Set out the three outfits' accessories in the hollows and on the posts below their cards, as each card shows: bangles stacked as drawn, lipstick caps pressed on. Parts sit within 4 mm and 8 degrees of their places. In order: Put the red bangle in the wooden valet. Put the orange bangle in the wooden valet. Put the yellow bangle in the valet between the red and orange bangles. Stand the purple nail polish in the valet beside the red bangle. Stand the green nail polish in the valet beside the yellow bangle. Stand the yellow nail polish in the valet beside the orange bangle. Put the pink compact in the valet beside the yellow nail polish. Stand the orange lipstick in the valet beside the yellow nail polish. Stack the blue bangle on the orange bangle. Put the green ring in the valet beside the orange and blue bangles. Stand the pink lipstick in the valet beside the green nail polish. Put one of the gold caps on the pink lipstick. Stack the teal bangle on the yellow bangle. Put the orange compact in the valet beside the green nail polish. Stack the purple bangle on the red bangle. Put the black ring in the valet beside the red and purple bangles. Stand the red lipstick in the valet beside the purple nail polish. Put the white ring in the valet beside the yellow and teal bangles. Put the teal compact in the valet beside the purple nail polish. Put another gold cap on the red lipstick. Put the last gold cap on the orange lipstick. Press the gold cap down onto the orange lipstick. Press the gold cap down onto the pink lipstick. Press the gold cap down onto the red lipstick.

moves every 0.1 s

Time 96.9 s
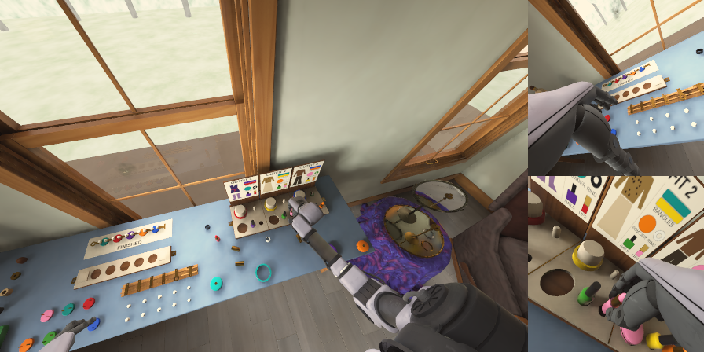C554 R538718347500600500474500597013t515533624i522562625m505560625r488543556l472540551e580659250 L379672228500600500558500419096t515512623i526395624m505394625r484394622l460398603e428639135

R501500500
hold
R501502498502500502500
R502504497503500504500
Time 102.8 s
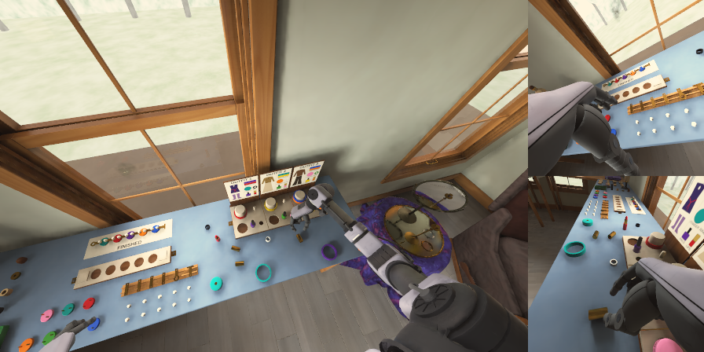C554 R544714323512588455402518507017t515524624i522569625m505543574r489540566l473537560e592649273 L379672228500600500558500419096t515512623i526395624m505394625r484394622l460398603e428639135

R502510489493483501500
R502511490494485501500
R501510492495488501500
R500506496
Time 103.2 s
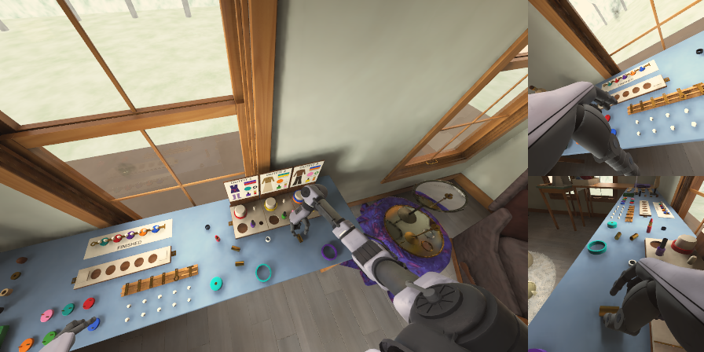C554 R545718318521584450402515484017t515524624i522569625m505544575r489540566l473537560e582651276 L379672228500600500558500419096t515512623i526395624m505394625r484394622l460398603e428639135

R500502499499498500500
hold
hold
R500508500500501499500
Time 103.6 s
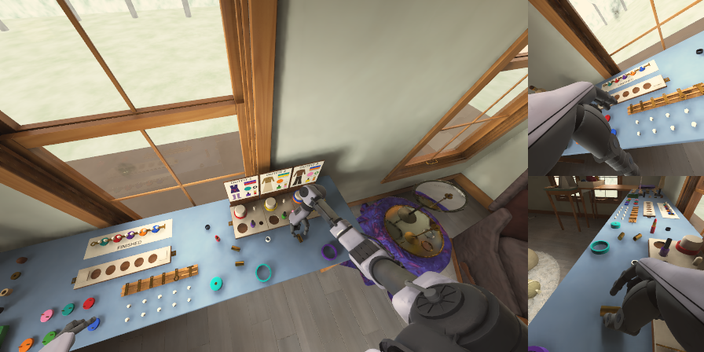C554 R545719318522584450403515482017t515524624i522569625m505544575r489540566l473537560e581651277 L379672228500600500558500419096t515512623i526395624m505394625r484394622l460398603e428639135

R501516500
R500520500500501500500
R500518500t500502500i500499500
R500514501t500506500i499496500
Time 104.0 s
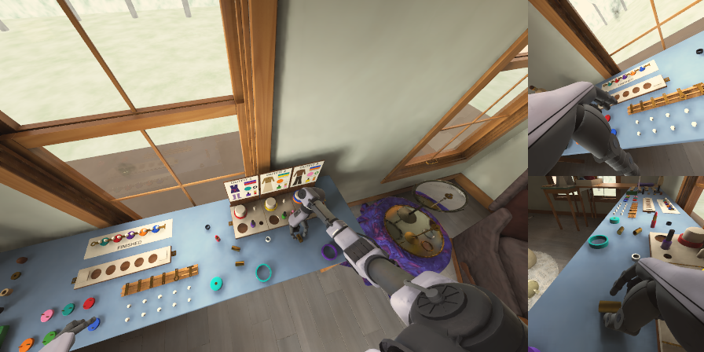C554 R545725318521584449403515483017t515524624i522569625m505544575r489540566l473537560e577651278 L379672228500600500558500419096t515512623i526395624m505394625r484394622l460398603e428639135

R500510500501500500500
R499506500t500505500i499495500
R500502500t500504500i499495500
Rt500504500i499495500
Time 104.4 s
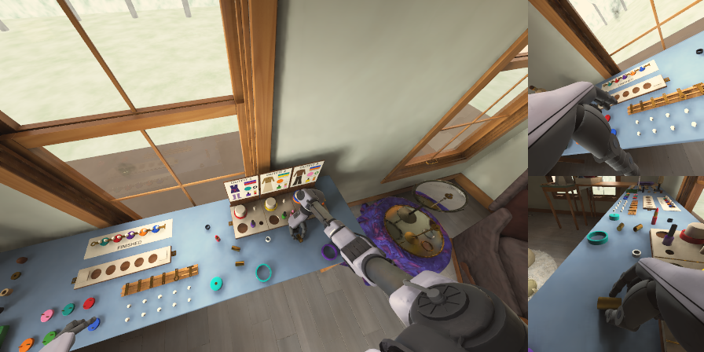C554 R545729318521584450402515484008t515530624i522564626m505544575r489540566l473537560e575651279 L379672228500600500558500419096t515512623i526395624m505394625r484394622l460398603e428639135

Rt501500500i500499500
Rt501506498i499494498m500500499r500500499l500500499
Rt501511496i499489496m500500497r500500497l500500497
Rt501514495i499487495
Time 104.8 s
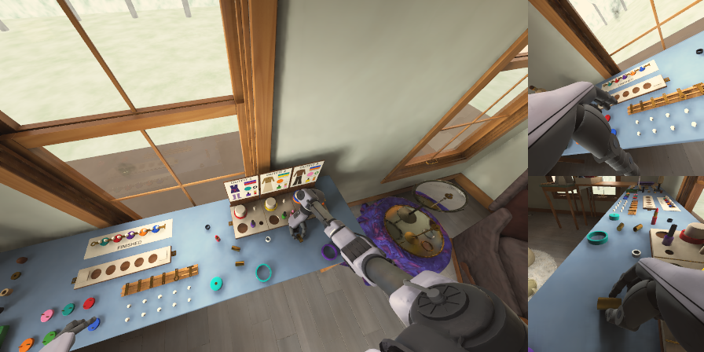C554 R545728318521584450402515484006t514532624i522562625m505544573r489540565l473537558e575651279 L379672228500600500558500419096t515512623i526395624m505394625r484394622l460398603e428639135

Rt502513496m500500497r500500497l500500497
Rt503513496i499487495m500500497r500500497l500500498
Rm500500497r500500497l500500498
R500498500i499488496m500500497r500500497l500500498
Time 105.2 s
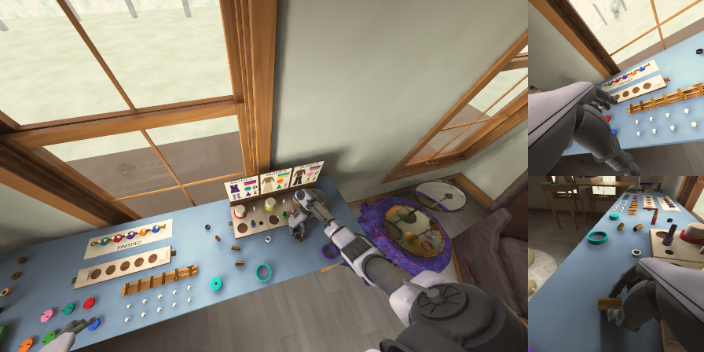C554 R545728318521584450403515484005t513532624i522561625m505544569r489540561l473537555e575651279 L379672228500600500558500419096t515512623i526395624m505394625r484394622l460398603e428639135

R500485500
R500472500t504514496m500500497r500501497l500501498
R500463500
R500462500m500500497r500501498l500501498
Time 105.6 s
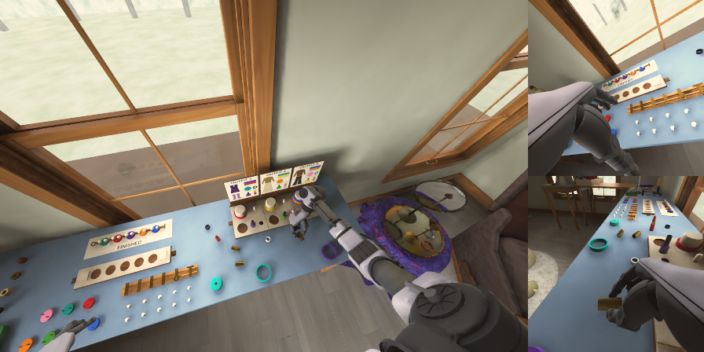C554 R545719318521584451403515484005t513533624i522561625m505544566r488541557l473538553e582651276 L379672228500600500558500419096t515512623i526395624m505394625r484394622l460398603e428639135

R500475500
R500490500t504513496m500501498r500501499l500501499
R500499499
hold
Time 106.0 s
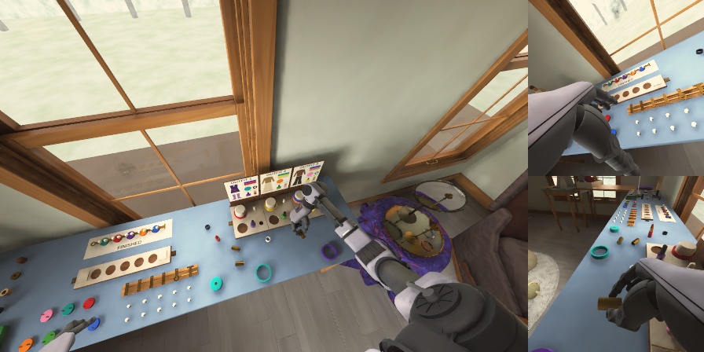C554 R545712318521584450403515484005t514533624i522561625m505545563r488542556l472539551e586650276 L379672228500600500558500419096t515512623i526395624m505394625r484394622l460398603e428639135

B500501500
B502506498
B505517493
B508530488
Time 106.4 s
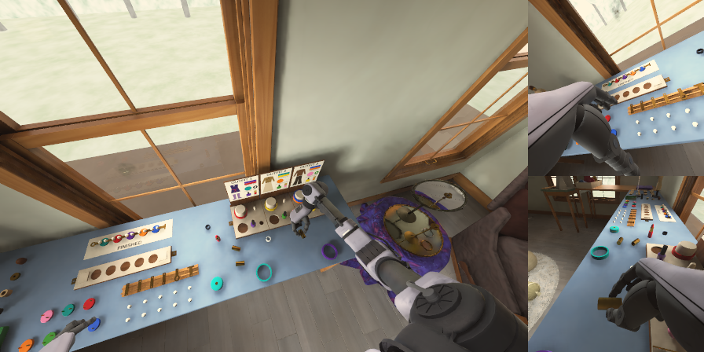C554 R543708319522584450403515482005t514533624i522561625m505545563r488542556l472539551e583646277 L379669227500600500559500420096t515512623i526395624m505394625r484394622l460398603e427635135

B511542483
B514551480
B517557477
B519562475
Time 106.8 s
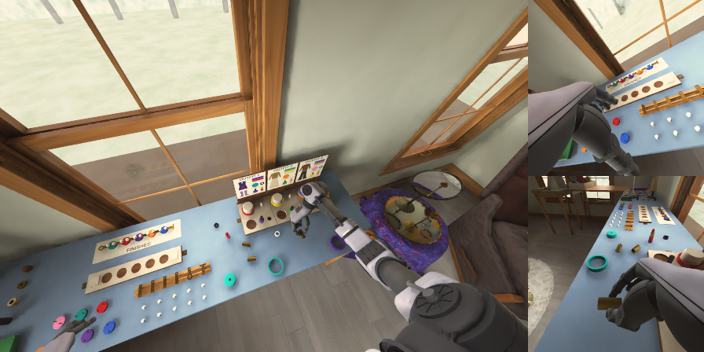C553 R544706321522584450403515482005t514532624i522561625m505545563r488542556l472539551e583644278 L380667228500600500560500420096t515512623i526395624m505394625r484394622l460398603e426633136

B519564474
B519564474
B518561475
B516556477
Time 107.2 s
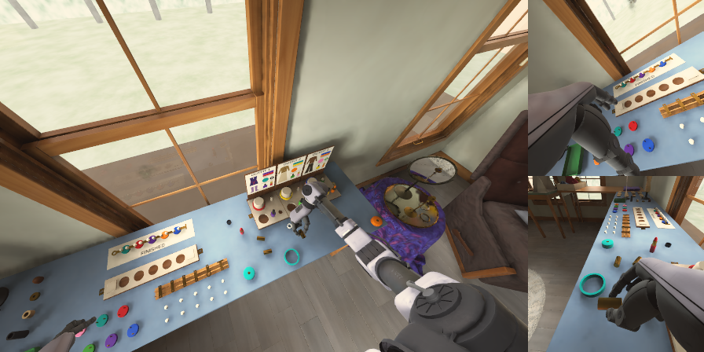C555 R545711316522584450403515483005t514533624i522561625m505545563r488542556l472539551e584649273 L381671224500600500559500419096t515512623i526395624m505394625r484394622l460398603e427637132

B513547481
B510537485
B507526489
R501500501 B504514494
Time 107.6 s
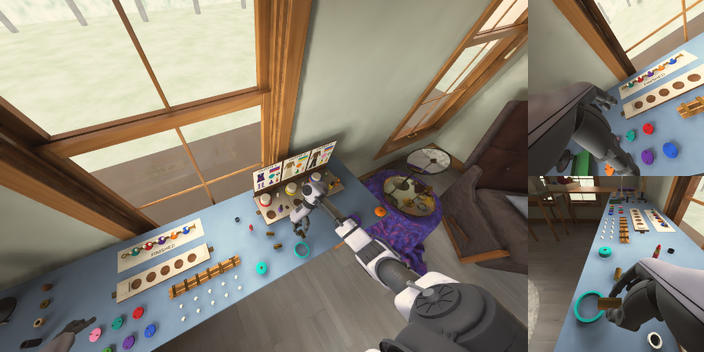C554 R544702316521584450403515483005t514533624i522561625m505545563r488542556l472539551e586640274 L379662225500600500559500419096t515512623i526395624m505394625r484394622l460398603e428628133

hold
hold
hold
hold
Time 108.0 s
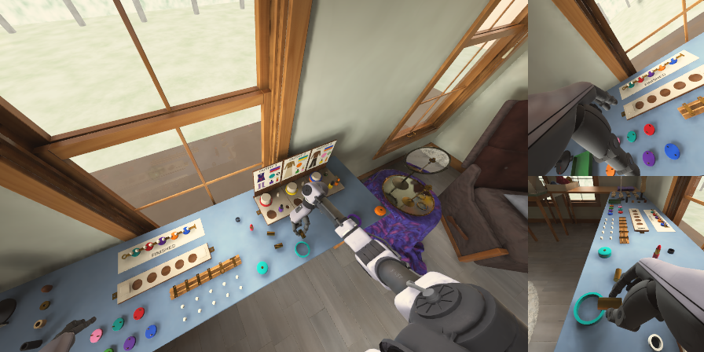C554 R545710320522584450403515482005t514533624i522561625m505545563r488542556l472539551e587648279 L382670227500600500560500420096t515512623i526395624m505394625r484394622l460398603e432636135

hold
hold
R501499501
R503496505504502500500
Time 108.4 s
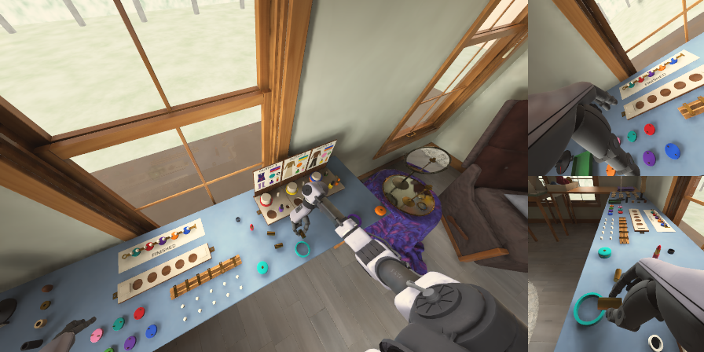C554 R545710321522584451403515482005t514533624i522561625m505545563r488542556l472539551e587648279 L381670227500600500560500420096t515512623i526395624m505394625r484394622l460398603e432636135

R505492511508504499500
R509491516512506498500
R511492519515508498500
R511493520517509498500
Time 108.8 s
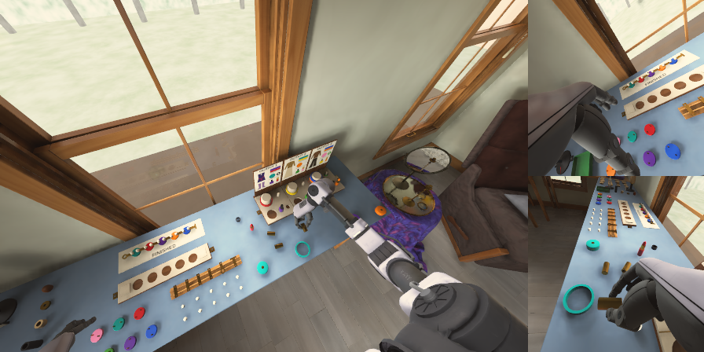C554 R549706328520592465402520495005t514533624i522561625m505545563r488542556l472539551e595645278 L381670227500600500560500420096t515512623i526395624m505394625r484394622l460398603e432636135

R511494520517509498500
R510495519517508498500
R509495519517508498500
R509496518517509498500
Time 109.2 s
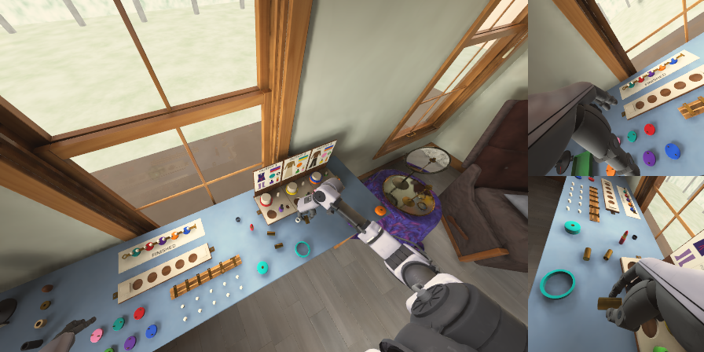C554 R553704337520597486403522512005t514533624i522561625m505545563r488542556l472539551e605642275 L381670227500600500560500420096t515512623i526395624m505394625r484394622l460398603e432636135

R509497518518509498500
R509497517518509498500
R509497517518509498500
R509497517517509498500
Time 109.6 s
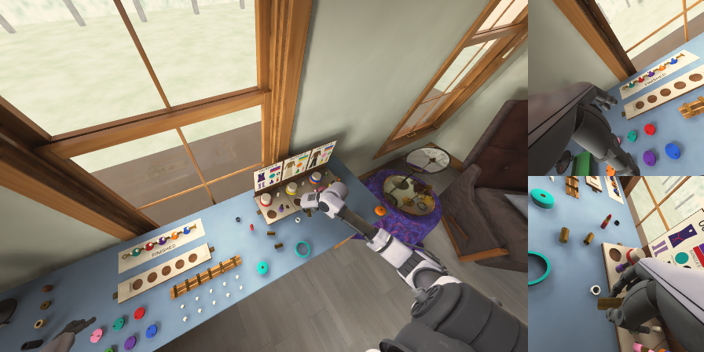C554 R556703344522598505406520528005t514532624i522561625m505545563r488542556l472539551e611640270 L381670227500600500560500420096t515512623i526395624m505394625r484394622l460398603e432636135

R509498516517508498500
R508498516517508498500
R508499517518509498500
R508499517518509498500
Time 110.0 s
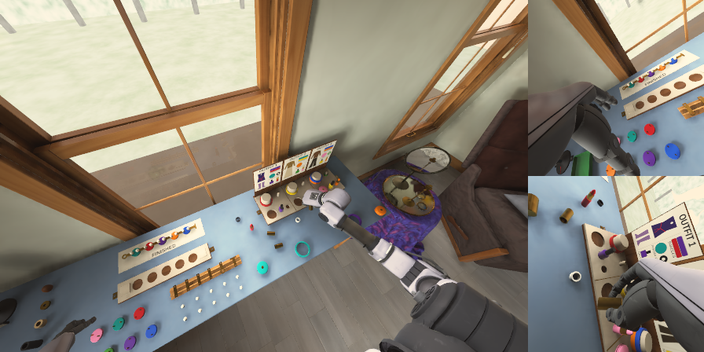C554 R560702353527592528412512545005t514532624i522561625m505545563r488542556l472539551e612642264 L381670227500600500560500420096t515512623i526395624m505394625r484394622l460398603e432636135

R508499517518509497500
R509499517517509497500
R509500518517509498500
R509500519518509498500
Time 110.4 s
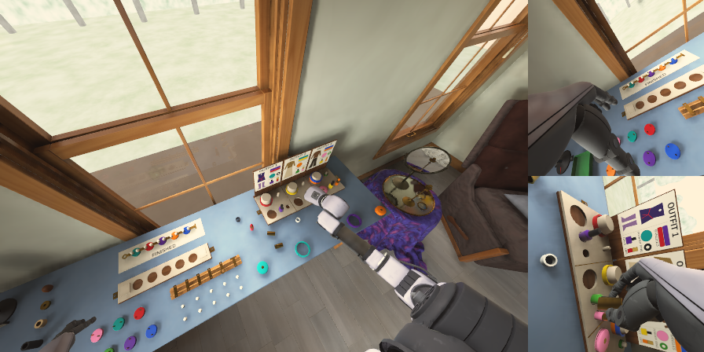C554 R564701362534583545418502558005t514532624i522561625m505545563r488542556l472539551e608646258 L381670227500600500560500420096t515512623i526395624m505394625r484394622l460398603e432636135

R509500519518509497500
R509500519518509497500
R509500521518509497500
R509500522517509497500
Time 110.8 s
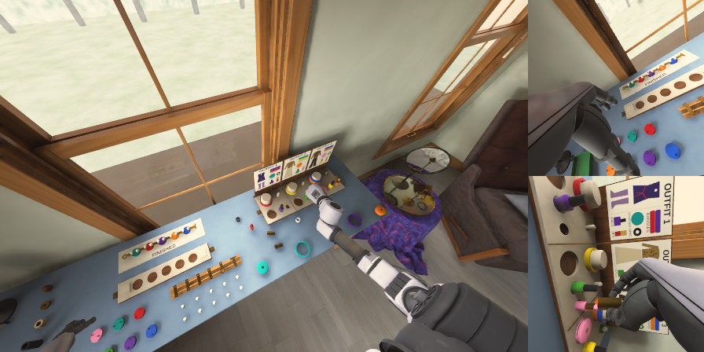C554 R568700370543568559426489567005t514532624i522561625m505545563r488542556l472539551e602649257 L381670227500600500560500420096t515512623i526395624m505394625r484394622l460398603e432636135

R509501523517508498500
R509503521515507498500
R507505517512505499500
R504504510
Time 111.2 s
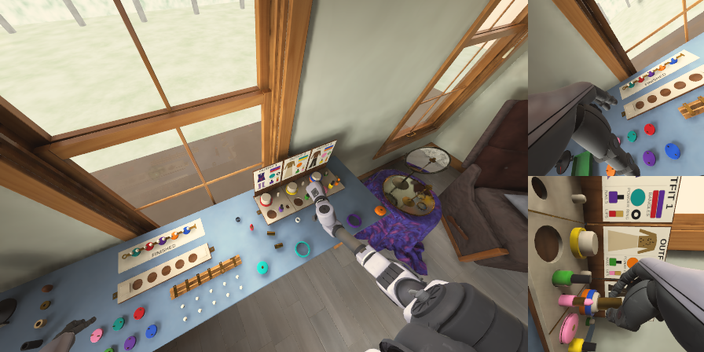C554 R572701378550556566432479570005t514532624i522561625m505545563r488542556l472539551e599650263 L381670227500600500560500420096t515512623i526395624m505394625r484394622l460398603e432636135

R501501504503501500500
R500499501501500500500
hold
hold
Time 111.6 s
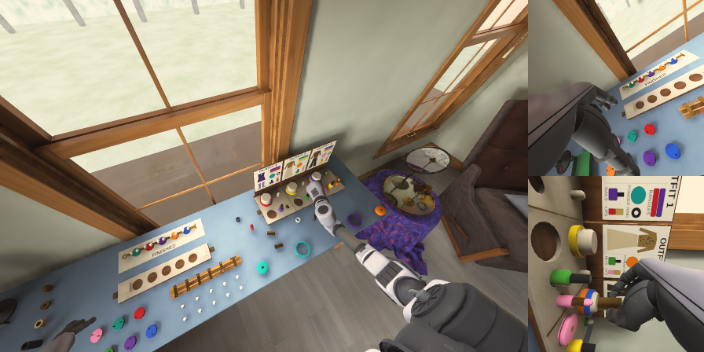C554 R572702379551554567433477570005t514532624i522561625m505545563r488542556l472539551e598649264 L381670227500600500560500420096t515512623i526395624m505394625r484394622l460398603e432636135

R501502500500500501500
R501505501501500503500
R500510501t505513496i499486495r500501500l500501499
R500515500
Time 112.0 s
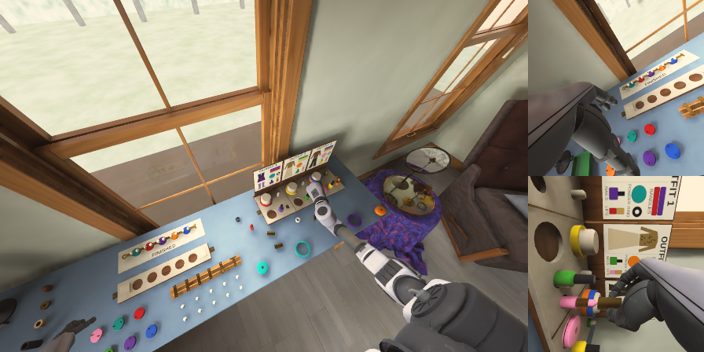C554 R572704379549555567433474570006t515532624i522561625m505545563r488543556l472540551e598649265 L381670227500600500560500420096t515512623i526395624m505394625r484394622l460398603e432636135

R500518499
R500518500
R500514501
R500512499
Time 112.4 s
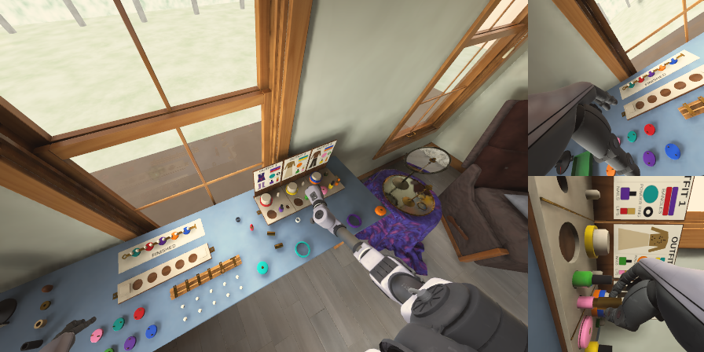C554 R572711379550555567433474570006t516532624i522561625m505545563r488543556l472540550e595650267 L381670227500600500560500420096t515512623i526395624m505394625r484394622l460398603e432636135

R500505499t502513496
hold
hold
R500500500
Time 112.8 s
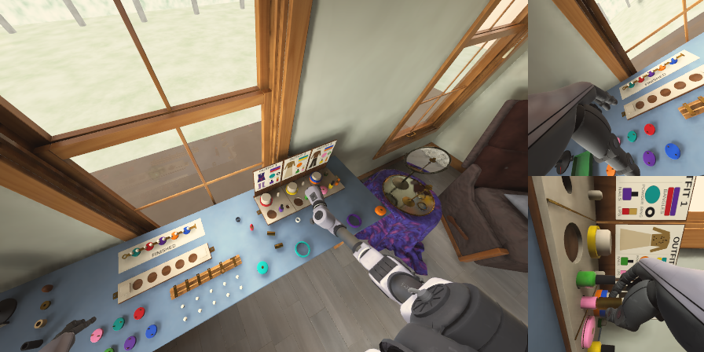C554 R572712379549555567433474570006t515532624i522561625m505545563r488543556l472540550e595650268 L381670227500600500560500420096t515512623i526395624m505394625r484394622l460398603e432636135

Rt502510498i499490497
R500501501t501503499i500497499
Rt500500499i500501500
Rt500500499
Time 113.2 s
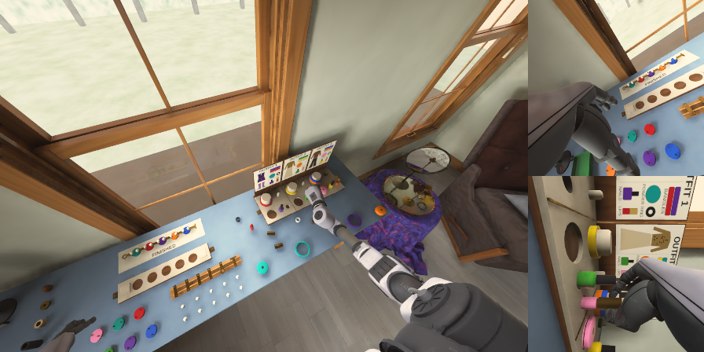C554 R572712379549555567433474570008t515531624i522563625m505545563r488543556l472540550e594650268 L381670227500600500560500420096t515512623i526395624m505394625r484394622l460398603e432636135

Rt500499500i500501500
hold
R500499500t500497500i500503500
R500498500
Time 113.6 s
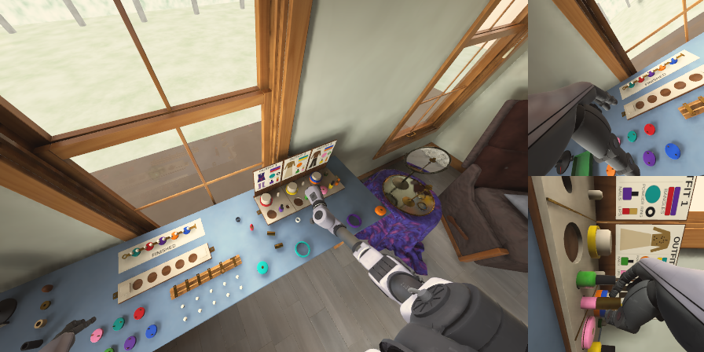C554 R572712379549555567433474570011t515529624i522565625m505545563r488543556l472540550e595650268 L381670227500600500560500420096t515512623i526395624m505394625r484394622l460398603e432636135

R500496499t500497500m500499502r500499502l500499502
R500492499i500501500m500499506r500499505l501498505
R500486500i500501500m500499507r500499505l501497506
R500483501i500501500m500500506r500499505l500499505
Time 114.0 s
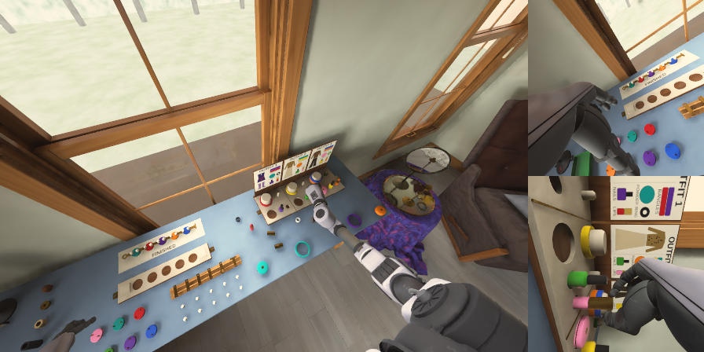C554 R572708379549555567433474570013t515526624i522567625m505543570r488542561l473537556e596650266 L381670227500600500560500420096t515512623i526395624m505394625r484394622l460398603e432636135

R500483500t500499500m500500505r500499505l500500504
R500488500r500499504
R500495500m500500502
Rr500499501
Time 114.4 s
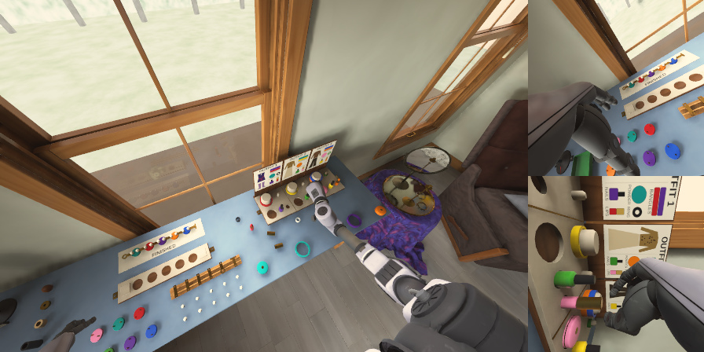C554 R572704379549555567433474570014t515526624i522567625m505543574r489540566l473538559e598649265 L381670227500600500560500420096t515512623i526395624m505394625r484394622l460398603e432636135

hold
Ri500501500
Rt500496502i501506502m500500505
Rt500484503i502518503m500505523
Rt500472501i503529501m500528544
Rt500469497i503529497m500552542
